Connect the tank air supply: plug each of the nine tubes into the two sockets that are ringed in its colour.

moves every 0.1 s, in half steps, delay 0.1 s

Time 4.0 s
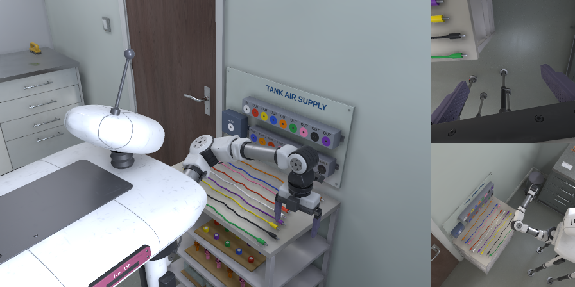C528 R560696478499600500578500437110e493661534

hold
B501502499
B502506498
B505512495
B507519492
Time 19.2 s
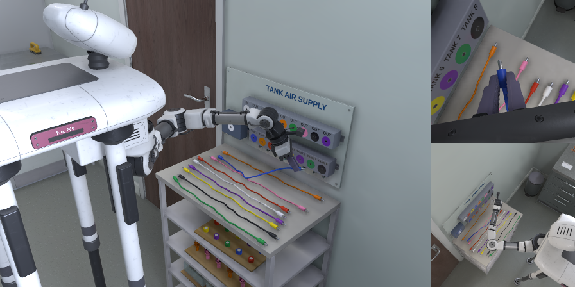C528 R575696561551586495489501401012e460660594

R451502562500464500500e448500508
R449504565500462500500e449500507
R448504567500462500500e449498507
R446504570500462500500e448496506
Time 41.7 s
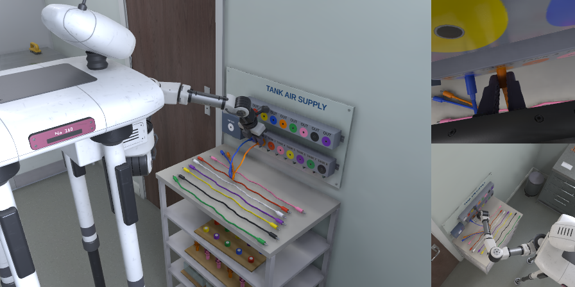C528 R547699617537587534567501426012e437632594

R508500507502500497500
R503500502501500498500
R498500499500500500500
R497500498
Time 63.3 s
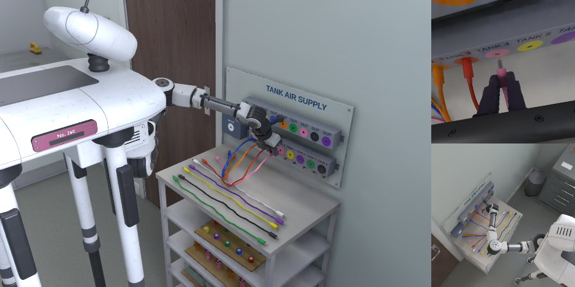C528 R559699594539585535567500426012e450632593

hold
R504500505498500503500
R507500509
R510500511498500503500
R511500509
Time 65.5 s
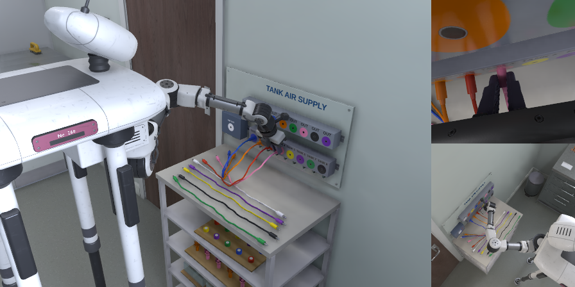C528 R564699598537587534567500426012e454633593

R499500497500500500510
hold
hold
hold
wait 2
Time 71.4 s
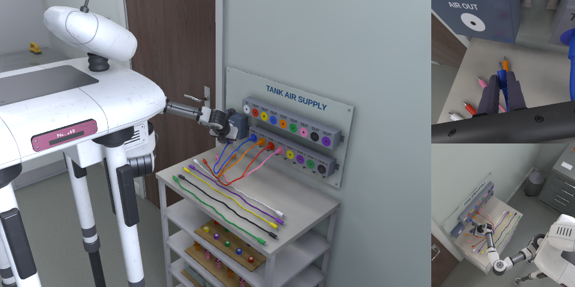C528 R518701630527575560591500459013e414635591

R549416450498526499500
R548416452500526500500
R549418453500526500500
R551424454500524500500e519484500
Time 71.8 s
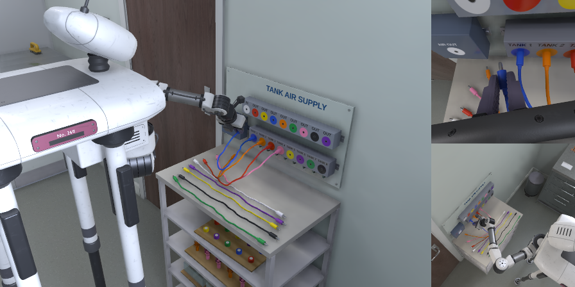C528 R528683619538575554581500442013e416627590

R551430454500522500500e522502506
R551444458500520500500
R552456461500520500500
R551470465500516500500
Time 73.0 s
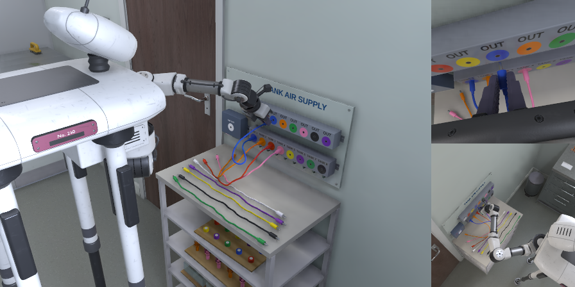C528 R551669603549575545567500426013e434625592

hold
hold
hold
R503502507497502501500
R505502510
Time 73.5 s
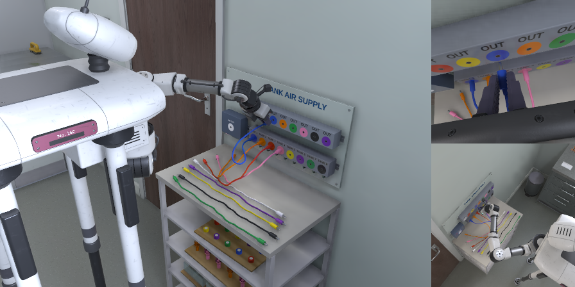C528 R552669603549575544567500426013e434625592

R505502510
R504500505
R506500506
R509500508
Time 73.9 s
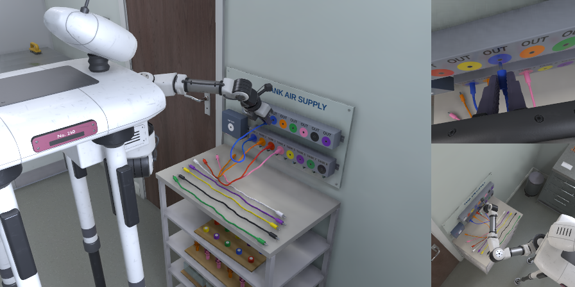C528 R553669605549576543566500425013e434626592

R514500511
R516500512
R516500516503500499500e512498500
R517500518504500498500e512498500
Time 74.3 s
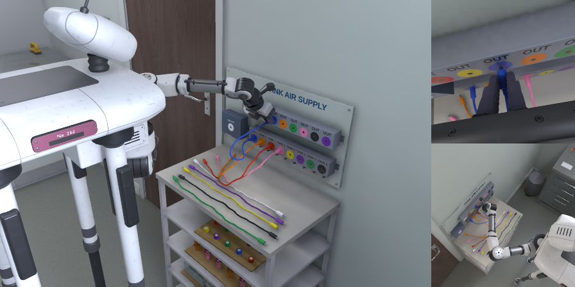C528 R555669607549576543566500425013e436627592

R519500519e511502502
R521502520503500495500e511506502
R517502518
R519502519
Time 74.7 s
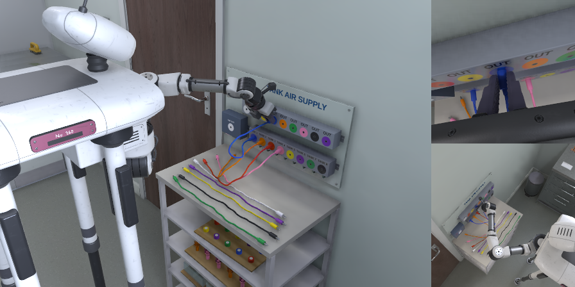C528 R556669608549576543566500425013e438626592

hold
R517502518
R513500513503500495500
R507500509502500497500
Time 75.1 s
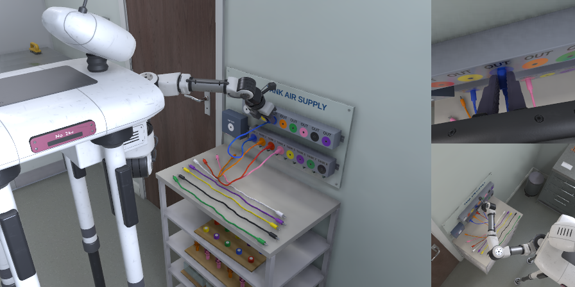C528 R556669608549576543566500425013e438626592

R502500504501500498500
R498500499500500500500
R498500499
hold
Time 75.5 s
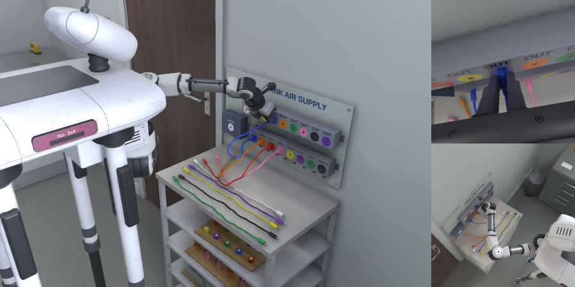C528 R556669608549576543566500425013e438626592

hold
R498500499500500500510
R497500498500500500509
hold
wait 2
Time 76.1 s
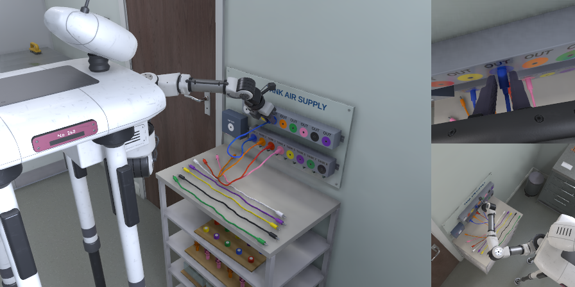C528 R556669608549576543566500425023e437626592

hold
R496492495
R487478487
R474466470500504500500e475478492
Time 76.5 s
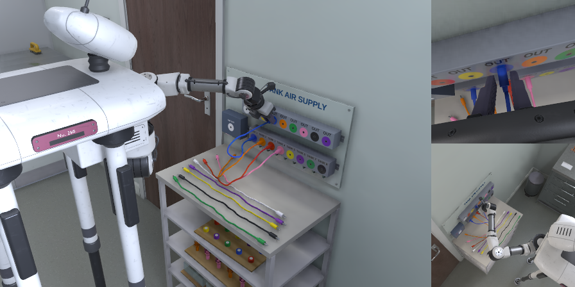C528 R555667606549576543566500425022e436625592

R460462450499514502500e455478489
R455468435498524503500e445486490
R456480427498532503500e445504495
R463496422498538503500e450514498
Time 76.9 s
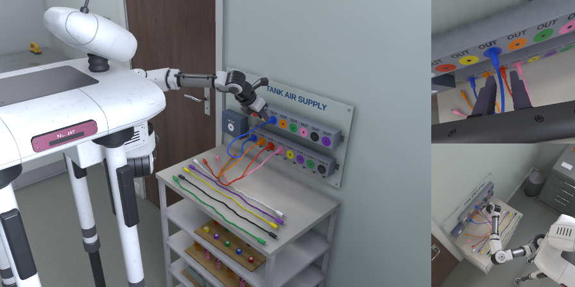C528 R546660594554577535554500416022e426623590

R469510420497540505500
R479524419497538505500
R487538420498538503500
R496548425498538503500e499534509
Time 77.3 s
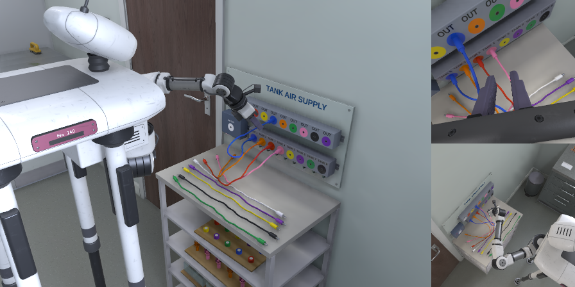C528 R541664577559579518528500404022e420629591

R505556430500538504500e513532510
R511560435500538504500e521536512
R515564437499538506500
R516564439499538506500
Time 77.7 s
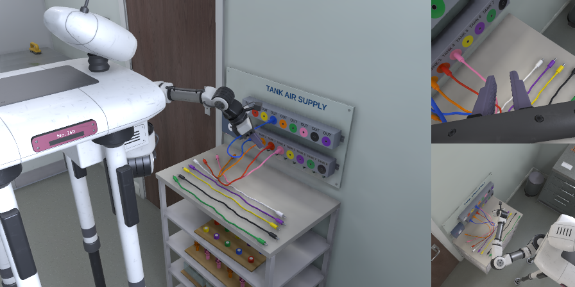C528 R542675564559580503504501400022e422634593

R517564438500538504500
R516564439501538503500e539540509
R514562438501538503500e541530506
R514562438501538505500
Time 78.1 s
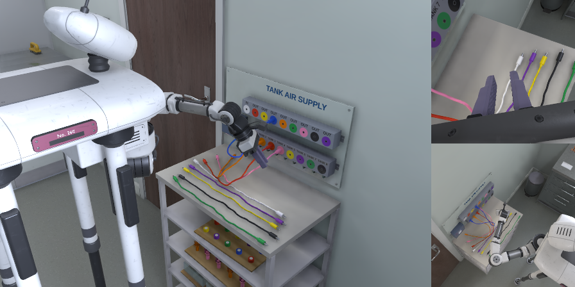C528 R545689551555582487476500403022e429643596

R516564439501536505500
R516564439502536504500
R514564438502538504500
R513562440502538504500
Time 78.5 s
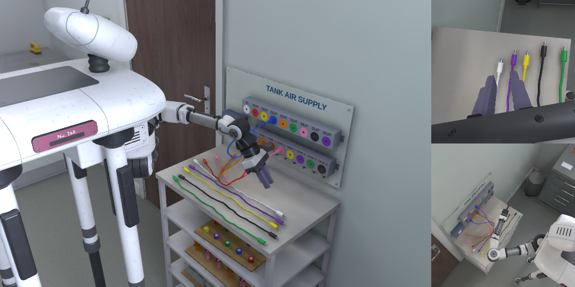C528 R549704536546584472447500415022e443653597

R512560444501536503500e555532494
R511558451501532503500e548526494
R509554459502526501500
R506548466502518501500
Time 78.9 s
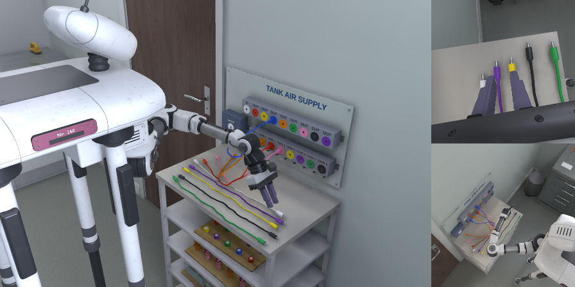C528 R551716525536585463429500430022e454659595

R506540478502510501500
R504534486
R501528494
R501518498
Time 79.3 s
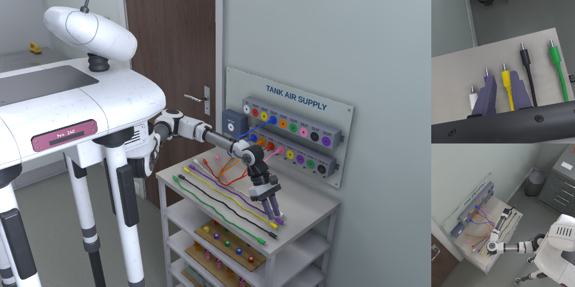C528 R552723522534586462425500433022e457663594

R500508500
hold
hold
R498512499
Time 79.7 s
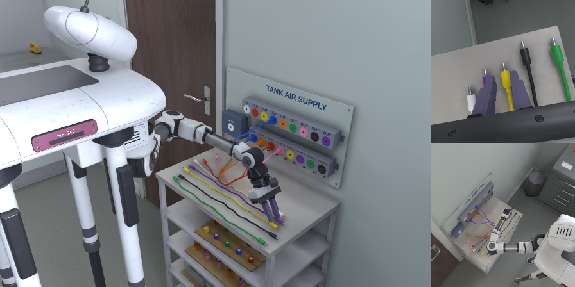C528 R552725522534586462426500433022e457664594

R497524498e501508498
R498528499e501510498
R497526501e501508498
R497520501
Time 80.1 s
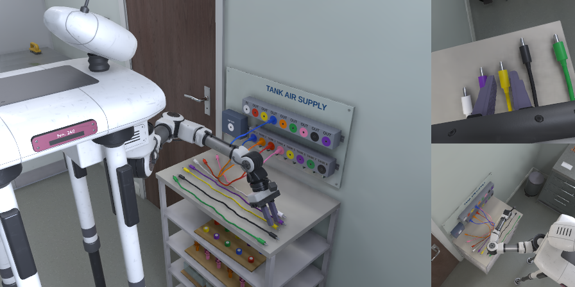C528 R551730522534586462426500433022e457666594

R500514500
R500508500
hold
hold
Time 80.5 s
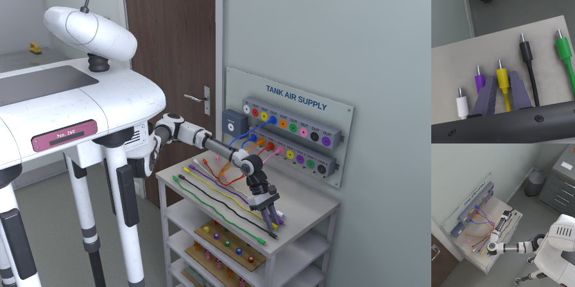C528 R551732522534586462426500433022e457667594

R500500500500500500478
hold
hold
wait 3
R500496500
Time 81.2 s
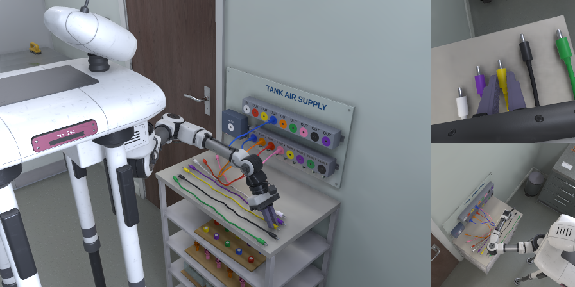C528 R551732522534586462426500433013e457667594

R505480503
R511462509
R515446514500488500500
R515438514500476500500e500460504
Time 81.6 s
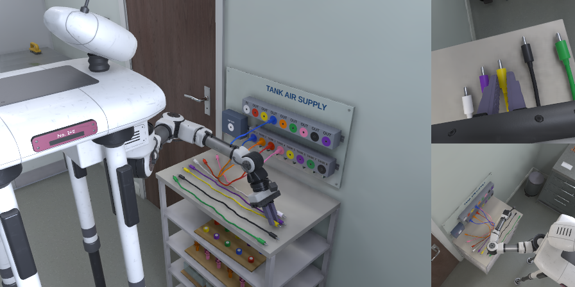C528 R553728523534586462426500433012e457665594

R513440510500468500500
R512448507500464500500
R510454506500462500500
R510454506501460498500
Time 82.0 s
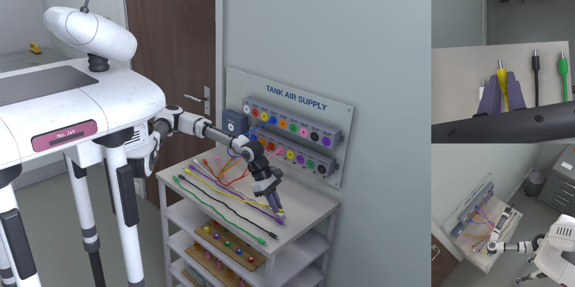C528 R556715525543586472445500417012e458656595

R511452509501460498500
R511452513500462500500e511464497
R512454519498462499500
R511456525498462499500
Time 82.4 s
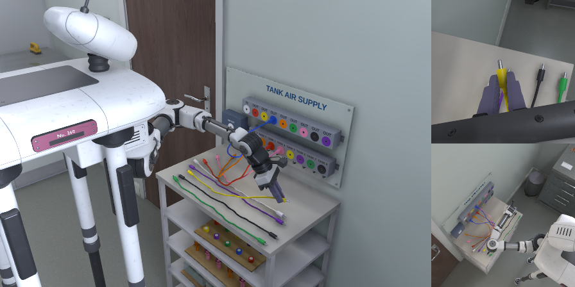C528 R558706527549586484467501406012e459651594

R510460534500462500500
R507468542500462500500
R506476548500460500500
R504484556500460500500e493478500
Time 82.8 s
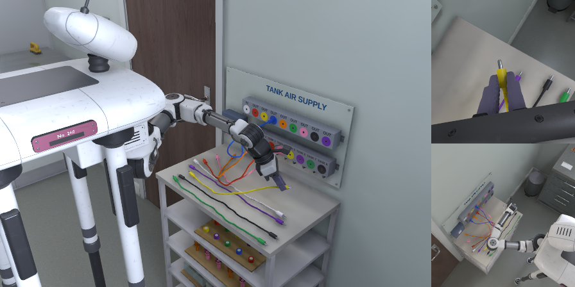C528 R560697535551586499498500400012e460645594

R501492561500462500500
R499500564500462500500
R498502569500462500500
R498504573500460500500
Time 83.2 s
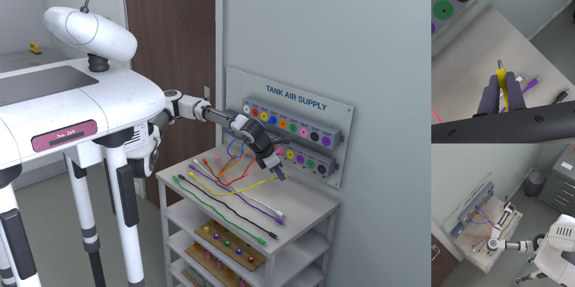C528 R560696548550586514527500404012e458643594

R499504579501460498500e490494501
R502506583501462498500e490492501
R503506584502466501500
R508506580502470501500
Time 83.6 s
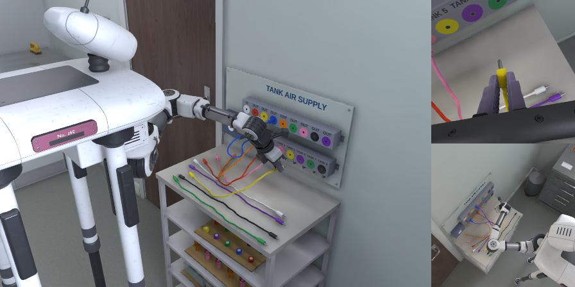C528 R560697563545585526550500413012e456643594

R514506569500476500500
R519506558500482500500
R523504547500488500500e510500499
R525504536
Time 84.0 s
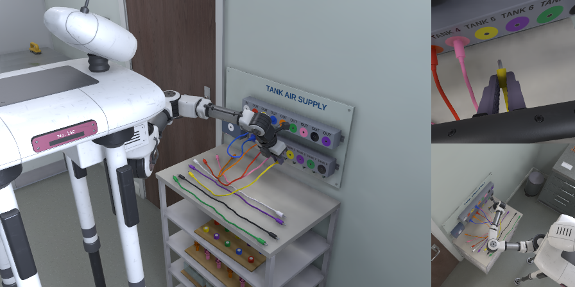C528 R563698578539586534565500424012e457644594

R522504525
R517504518
R511502509
hold
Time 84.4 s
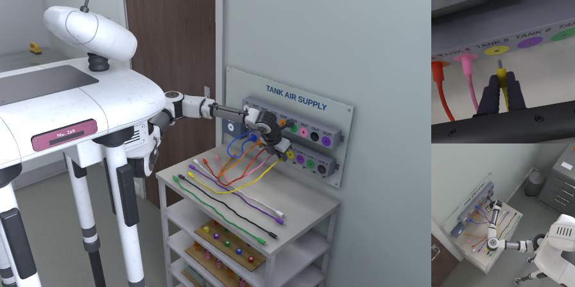C528 R567699584538586535567501426012e460645594

hold
hold
hold
R502498504
R507498509497500501500
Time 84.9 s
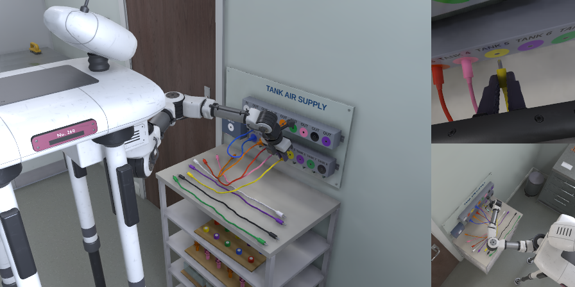C528 R568699585538586535567500425012e460645594

R510498511
R511500509
R513500510
R515500514503500499500
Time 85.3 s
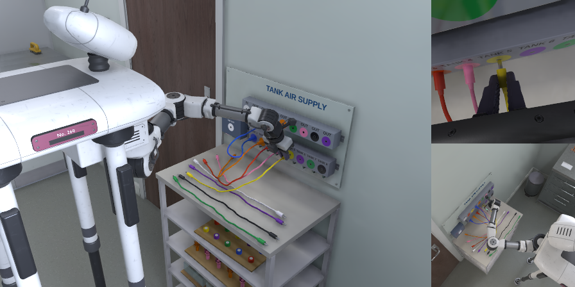C528 R570699586538586534567500425012e462646593

R518500516502500497500
R518498516502500497500e509494496
R518498516503500495500
R517498515
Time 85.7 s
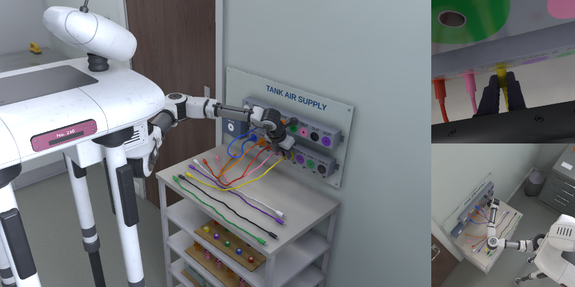C528 R572699589538586534567500426012e463645593

R518498516
R520498517
hold
R518498516
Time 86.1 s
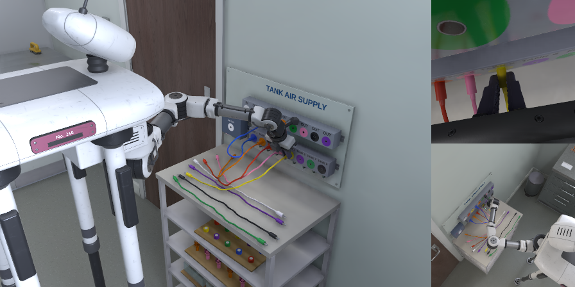C528 R572699589538586534567500426012e463645593

R513498513503500495500
R508498507502500497500
R503498502501500498500
R499498497500500500500
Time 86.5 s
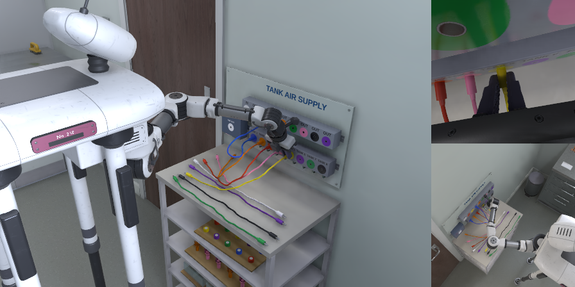C528 R572699589537586534567500426012e463645593

R498498496
hold
hold
R498498496500500500510
hold
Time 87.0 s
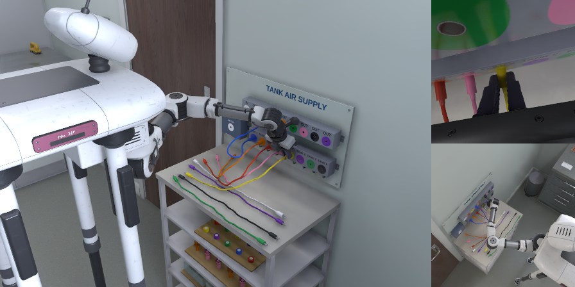C528 R572699589538586534567500426012e463645593

hold
hold
hold
hold
R495494497
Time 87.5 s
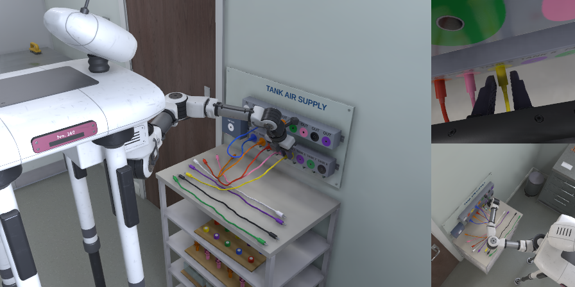C528 R572699588538586534567500426022e463645593

R484478488
R468468471
R449472453498498499500e469476505
R432468454500494500500e454470507
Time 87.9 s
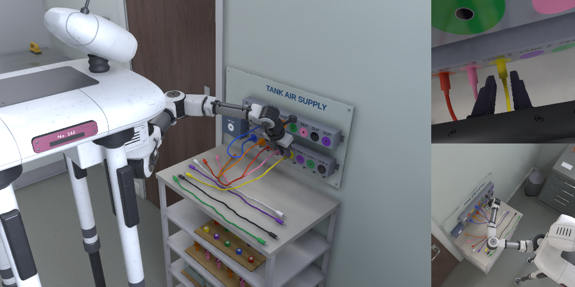C528 R567694584538586534567500426022e458642594

R420454473500494500500e443468505
R425434501499492502500e435462503
R434420528499492502500e436458499
R445412544500492500500e439462496
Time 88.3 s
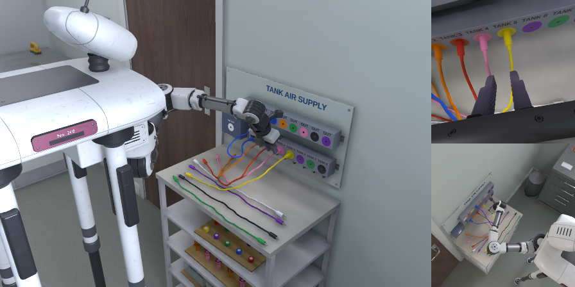C528 R552683580536586536571500429022e445634594

R451410550500492500500e443466494
R453412555500492500500e447468491
R451418562500492500500e448470490
R449436572500492500500
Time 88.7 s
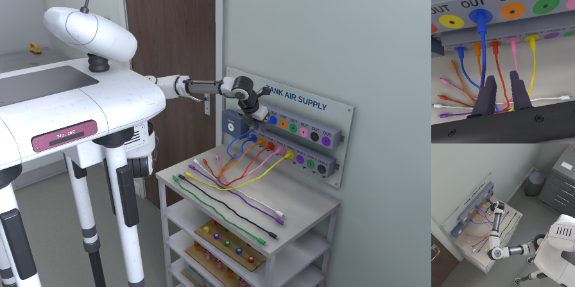C528 R541664591534586538574500433022e433627593

R448466583500492500500
R450508582500492500500e447518499
R456554574502492501500e452532502
R464584560502492501500e460546504
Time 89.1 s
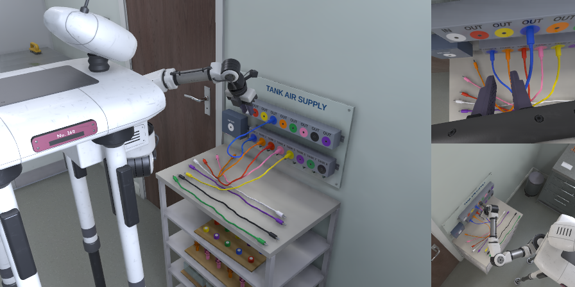C528 R531659606532586539578499437022e425629592

R469598547502492501500e465552504
R471602541500492500500e470552503
R471604541500492500500e473556502
R472604539500492500500e474556501
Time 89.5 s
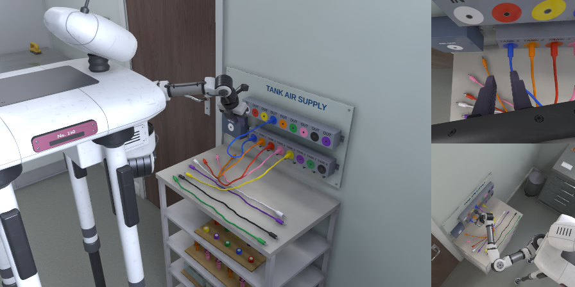C528 R524681618529586542582500442022e416642593

R472604539500492500500e478550498
R475602538502492501500e480550498
R476598539503492499500e485552498
R481590542501492498500
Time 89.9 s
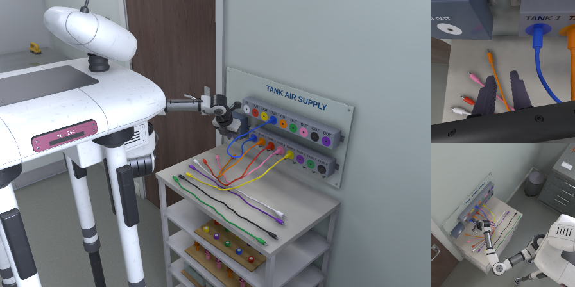C528 R519701625527586543584500446022e413651593

R488578547500494500500
R497564547500494500500
R509550547e523524505
R515538544500498500500e525512506
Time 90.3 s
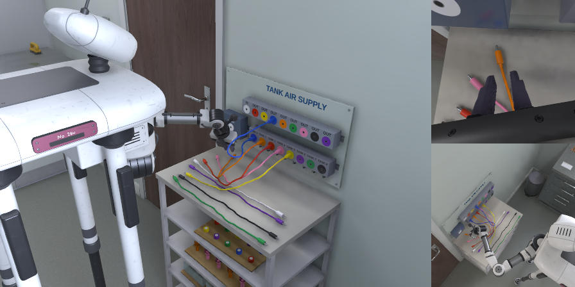C528 R516717635525586545587500451022e413661593

R517524541500498500500
R515516533
R512508526
R509504517
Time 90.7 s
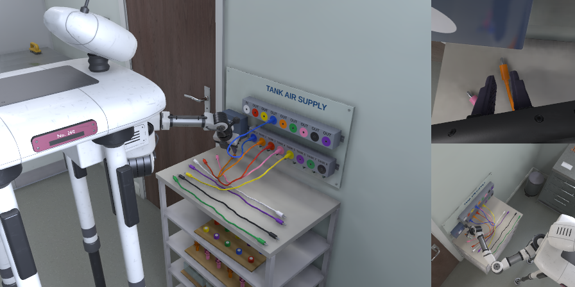C528 R519724644525586545588500452022e418663594

R505502508
hold
hold
hold
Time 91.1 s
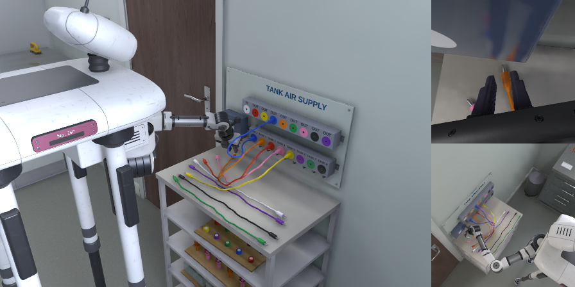C528 R521724646525586545588500452022e420664594

R499514497
R500528496
R499532497499500502500
R501526498
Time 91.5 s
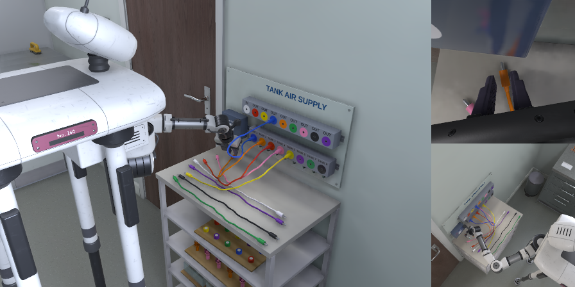C528 R521728645525586545588500452022e420666594

R501522498
R500516500e504504500
R499508502e502496501
R500502500
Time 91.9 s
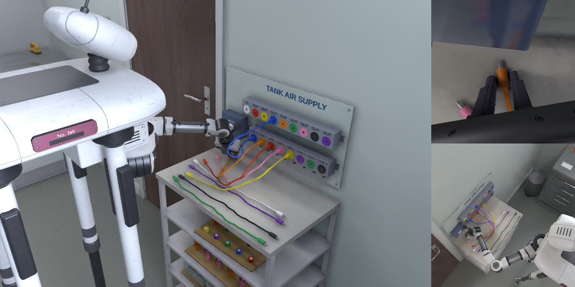C528 R521732645524586545588501452022e421668594

hold
hold
hold
R500500500500500500478
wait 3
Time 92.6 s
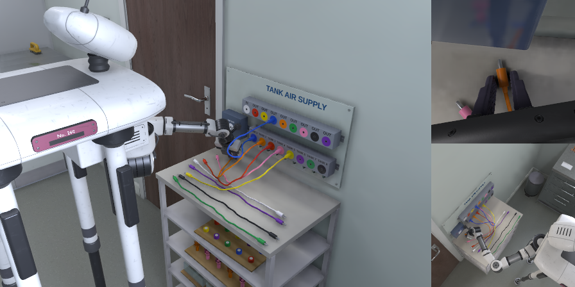C528 R521732645524586545588501452017e421667594

hold
hold
R500490500
R500470500
R494444494
